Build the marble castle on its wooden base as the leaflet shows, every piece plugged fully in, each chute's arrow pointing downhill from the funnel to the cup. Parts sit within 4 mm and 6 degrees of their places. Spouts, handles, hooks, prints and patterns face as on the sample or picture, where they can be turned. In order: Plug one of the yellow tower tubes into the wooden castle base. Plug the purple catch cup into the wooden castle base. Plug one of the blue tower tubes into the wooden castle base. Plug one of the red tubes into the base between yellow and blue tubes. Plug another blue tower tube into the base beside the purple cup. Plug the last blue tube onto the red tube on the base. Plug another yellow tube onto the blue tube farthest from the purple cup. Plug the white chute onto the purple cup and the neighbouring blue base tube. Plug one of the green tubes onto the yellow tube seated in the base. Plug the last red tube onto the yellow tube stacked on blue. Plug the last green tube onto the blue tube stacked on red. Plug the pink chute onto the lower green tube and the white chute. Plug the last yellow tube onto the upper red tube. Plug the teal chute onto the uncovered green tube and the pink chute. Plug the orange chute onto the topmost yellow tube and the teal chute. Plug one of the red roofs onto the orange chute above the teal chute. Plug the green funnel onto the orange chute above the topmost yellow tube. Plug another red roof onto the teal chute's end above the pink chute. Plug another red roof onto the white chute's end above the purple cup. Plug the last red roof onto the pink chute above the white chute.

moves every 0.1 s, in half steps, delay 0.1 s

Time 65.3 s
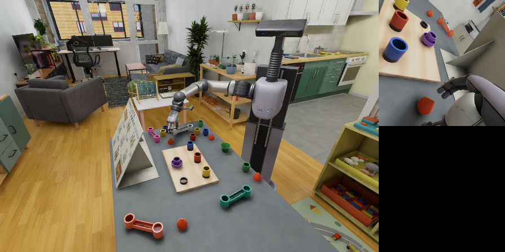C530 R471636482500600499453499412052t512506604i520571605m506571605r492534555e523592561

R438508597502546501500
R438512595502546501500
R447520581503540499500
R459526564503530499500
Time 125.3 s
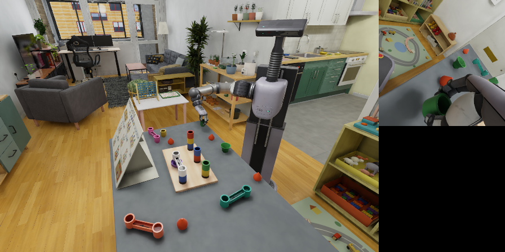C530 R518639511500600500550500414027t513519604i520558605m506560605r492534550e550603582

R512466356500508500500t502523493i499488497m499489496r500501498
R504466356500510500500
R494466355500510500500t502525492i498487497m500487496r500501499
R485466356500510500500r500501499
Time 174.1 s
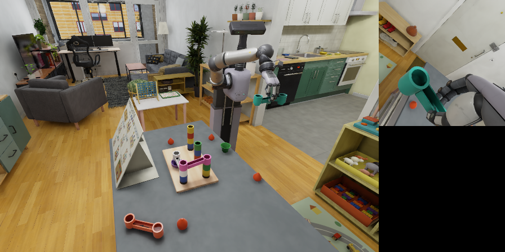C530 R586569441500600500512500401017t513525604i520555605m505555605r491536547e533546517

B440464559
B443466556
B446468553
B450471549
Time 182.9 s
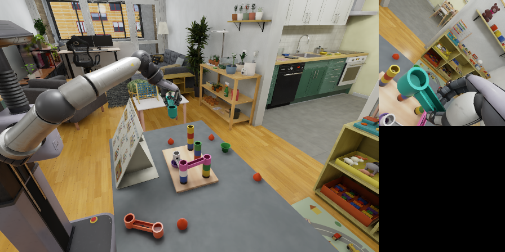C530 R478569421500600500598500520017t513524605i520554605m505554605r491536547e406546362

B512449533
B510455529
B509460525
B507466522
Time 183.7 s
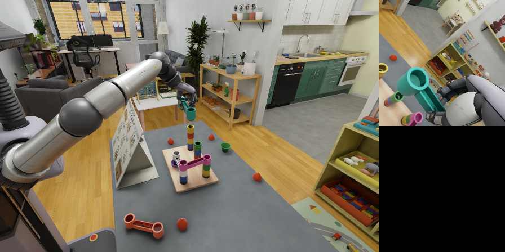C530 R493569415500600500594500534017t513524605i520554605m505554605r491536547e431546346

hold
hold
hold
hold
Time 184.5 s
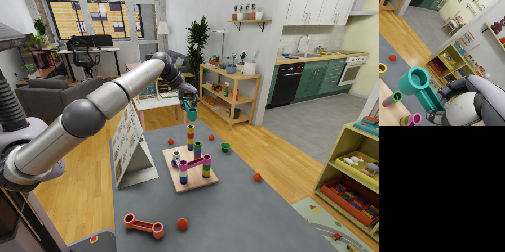C530 R494569415500600500594500535017t514524605i519554605m506554605r491536547e433546346

R576584507500506500500
R568606506
R551618505e530554510
R532628505501502498500t500514495e527552494
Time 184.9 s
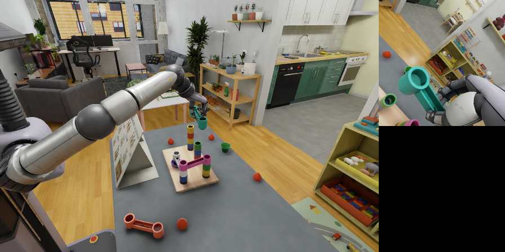C530 R505582416499600500594501533017t514524605i519554605m506554605r491536547e436552351

R518628502e523548487
R508616501e519540487
R500596500e515532488
R497560501
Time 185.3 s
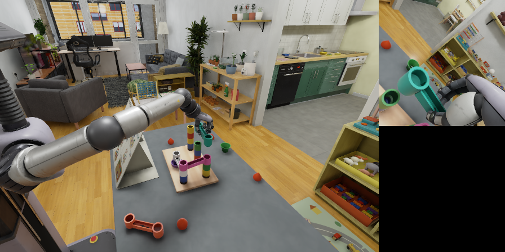C530 R510603417499600500595500532017t513524604i519554605m506554605r491536547e440560350

R496530501
hold
hold
hold
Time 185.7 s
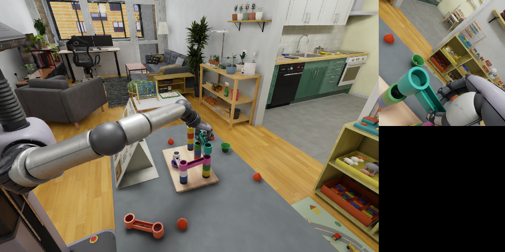C530 R510611417500600501595500532017t513524604i519554605m506554605r491536547e442563349

hold
hold
R496496501
R492494499
R490492499
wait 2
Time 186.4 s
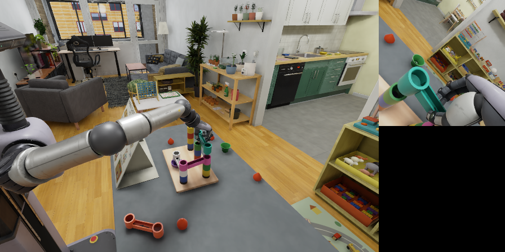C530 R510610416500600501595500532017t513524604i519554605m506554605r491536547e441562348

hold
R499508502498498499500
R501520504496496499500
R501528504
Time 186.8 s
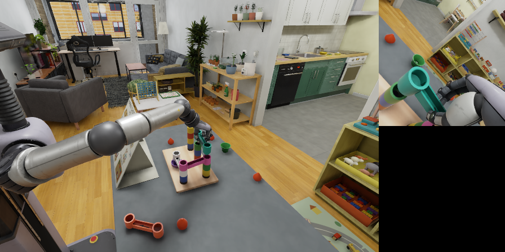C530 R510611416500600500594500533017t513524604i519554605m506554605r491536547e441562348

R499530504
R497526501
R497520501501500498500
R498512499
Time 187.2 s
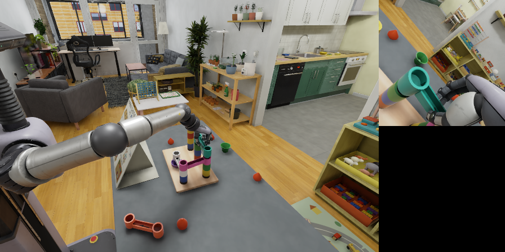C530 R510616417500600499594500534017t513524604i519554605m506554605r491536547e442564349

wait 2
R497500501
hold
Rt501513496m499493497
R497502501t502520493i499489496m499490495
R497504501t503524491i499488495m499488494
R497508501i499487495
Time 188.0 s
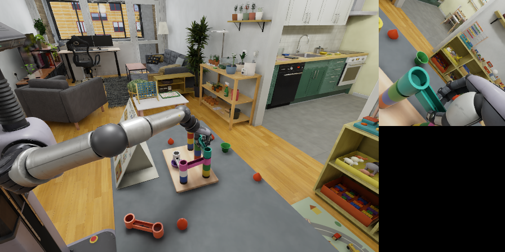C530 R510617417501600499594499534017t513525604i519554605m505554605r491536547e442564349

R498512499m500489495
R498516499
R498516499
R497514501
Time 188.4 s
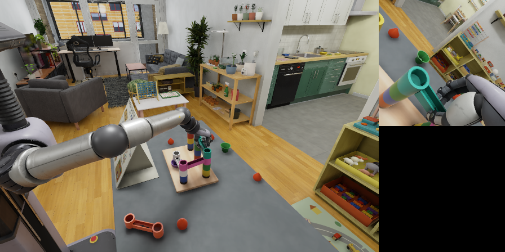C530 R510618417501600500594499534016t513525604i520553605m506553604r491536547e442565349

R497514501
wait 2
R498506499t501513496i499494498m499494498
R498500499t500499500i500499500m500499500
R498496499t500498500i500501500m500501500
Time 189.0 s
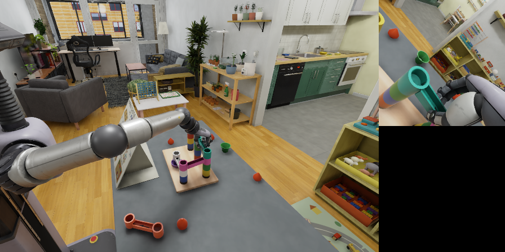C530 R510619417501600500594499534017t513525604i520554605m505554605r491536547e442565349

R498494499t500497500i500502500m500502500
R497490501t500497500i500504500m500504500
R496482499t500492500i500508500m500508500r500499502
R493462496500498500500t500491500i500508500m500509500r500499504
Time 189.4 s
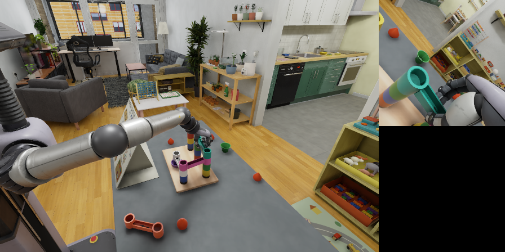C530 R510618417501600499594500534024t513521604i520557605m506557605r491536547e442565349

R485444487500494500500t500493500i500506500r500500505e494482475
R464444456500484500500r501499505e488476429
R439460425500474500500i500502500r501499504e481480382
R420486399500464500500r500499503e473492349
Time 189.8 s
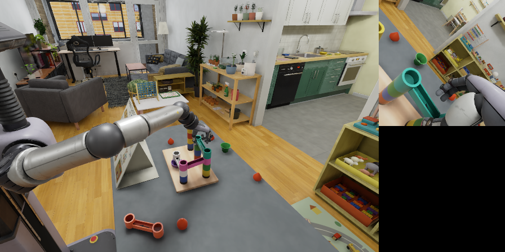C530 R507611413501600499592500538039t513513604i520565605m506565605r491534553e441562345

R410506390500460500500e464512342
R409520389499460502500r500500501e457530346
R408528391499460502500r500500501e448546354
R407530393499460502500e439560361
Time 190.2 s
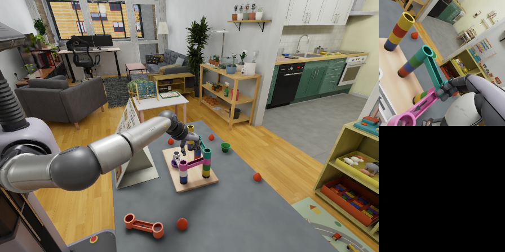C530 R494611395501600500582499557040t513512604i520566605m506565605r491534555e437562320

R408532391499460502500
R410530392499460502500
R410530390499458502500
R410532392499458502500t499501500
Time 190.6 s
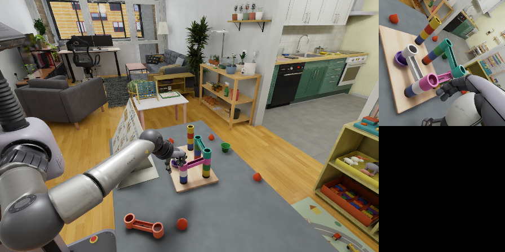C530 R480616376501600500568500574041t513512604i520566605m506565605r491534555e427573298

R410534390499458502500
R412536392499460502500
R414542393499460502500
R417558400499462502500
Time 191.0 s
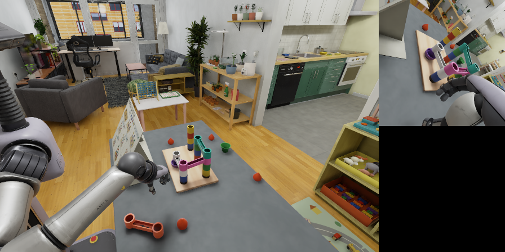C530 R465623356501600500547499588040t512513604i520566605m506565605r491534555e406595282

R427574410499466502500
R446582433499476502500
R465580459499484502500
R484558480
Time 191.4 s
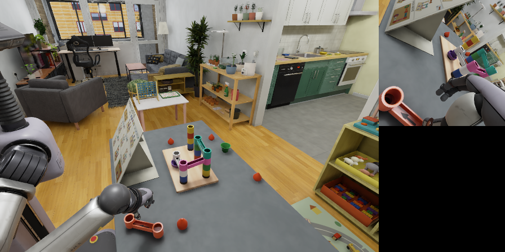C530 R456633344500600501533499594040t512513604i520566605m506565605r491534555e394606279

hold
hold
R497502501
hold
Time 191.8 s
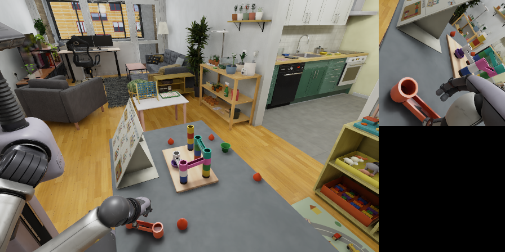C530 R454639342500600500531500595040t512513604i520566605m506565605r491534555e389609279

hold
R503512503t500505500i500495500m500496500
R505526504497500501500
R505540504t500505500m500496500
R505544504t500504500i500496500m500496500
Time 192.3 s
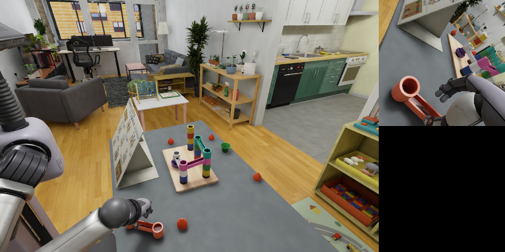C530 R455641342499600500531500595032t512517604i520561605m506562605r491534555e390609279

R501540503t500504500i500496500m500496500
R499530502t500504500m500496500
R499518502t500504500i500496500m500496500
Rt500504500i500496500m500496500
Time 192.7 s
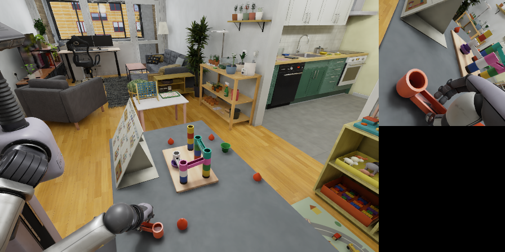C530 R455648343499600499531501595023t513521605i520557605m506557605r491534555e390608279

Rt500504500m500496500
Rt500500499i500501500m500501500
Rt500505498i499499499m500499499r500500499
Rt501511497i499496499m499496498r500500497
Rt501514497i499494499m499493498
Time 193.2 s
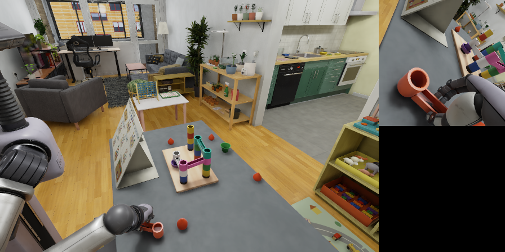C530 R455648343499600499531501595020t513523604i520556605m506556605r491534555e390608279

Ri499494499
R501500503i499493498r500500498
R503502503t501512496r500500498
Rr500500498
